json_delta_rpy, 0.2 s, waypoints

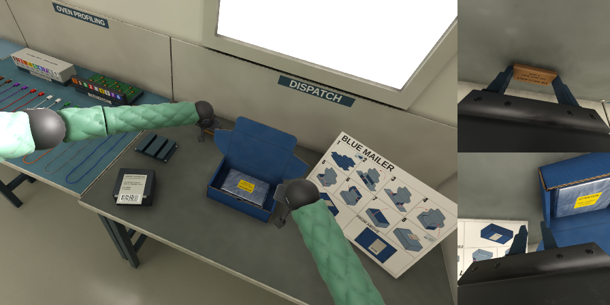R 840 -213 115, 49 9 -86, -19 98 0, 28. L 1034 229 17, 49 6 -87, -13 99 0, 79. Base. Camera 321 -195 808, 61 27 -74, 53 -84 13

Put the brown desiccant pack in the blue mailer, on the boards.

{"right": {"position": {"x": 0.1, "y": -0.1, "z": 0.0}, "rotation": {"roll": -0.1, "pitch": 0.0, "yaw": 0.0}}, "left": {"position": {"x": -34.0, "y": -5.8, "z": 42.6}, "rotation": {"roll": 0.0, "pitch": 0.0, "yaw": 0.5}, "grip": 0.70}}
